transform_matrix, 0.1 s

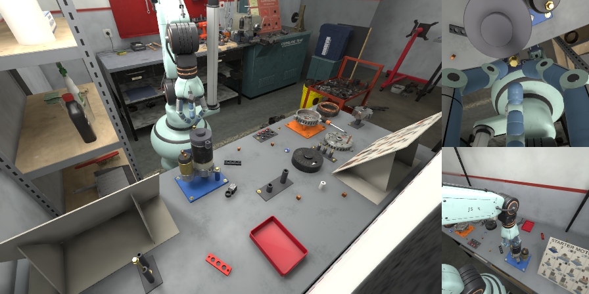R 244 -60 288, 1 -1 -100, -79 -61 0, 19, tips 0 -18 146, 15 9 147, -15 9 146. Base. Camera 803 -302 658, -64 41 -65, 55 84 -1
matrix: 0.615 -0.789 0.006 0.244 -0.789 -0.615 -0.006 -0.060 0.009 -0.001 -1.000 0.288; gripper: 0.019; thumb: 0.000 -0.018 0.146; index: 0.015 0.009 0.147; middle: -0.015 0.009 0.146
base: 0.000 0.000 0.000

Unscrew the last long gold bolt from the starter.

matrix: 0.522 -0.853 -0.003 0.243 -0.853 -0.522 -0.003 -0.057 0.002 0.004 -1.000 0.279; index: 0.015 0.009 0.146; middle: -0.016 0.008 0.146
